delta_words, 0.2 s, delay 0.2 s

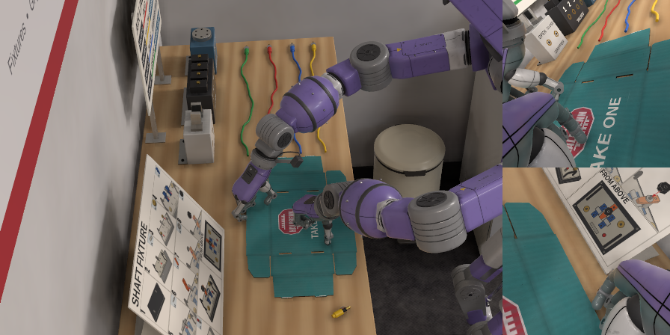R -75 1489 1426, 12 99 9, -81 15 -56, 34, tips 15 15 108, 15 83 110, 6 44 74, -10 40 66. L 60 1482 1352, -1 100 0, 67 0 -74, 50, tips 14 -1 124, 16 -88 124, 6 -43 75, -10 -41 66. Base. Camera 1498, -4 68 73, 100 6 0

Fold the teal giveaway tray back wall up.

R right 6 up 1 near 5 ccw 1 tipright 1 close 16t500500500i504478492m500499500r500500500 L right 1 down 20 near 5 ccw 1 close 15t500485500i498506500m500500500r500500500 B500500500
